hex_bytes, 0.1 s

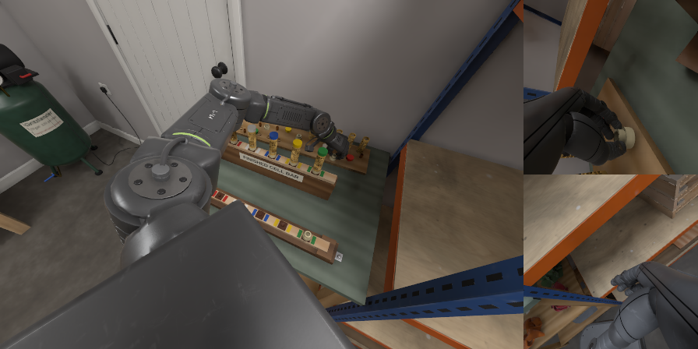R 366 489 -212, -63 48 61, 74 62 28, 81, tips 13 -10 103, 18 89 104, 3 90 105, -11 90 102, -24 88 86. L 278 556 518, 15 93 35, -92 0 40, 11, tips 13 -27 105, 20 -51 105, 5 -48 104, -8 -35 48, -19 -34 44. Base. Head 53 53. Camera 594, 0 80 61, 100 0 0

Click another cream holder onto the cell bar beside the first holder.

800800800800800800000800800800800800800800800800800800800800800800800800800800800800D9F7FF8188028007F2801800800800800800800800800800800800800800800
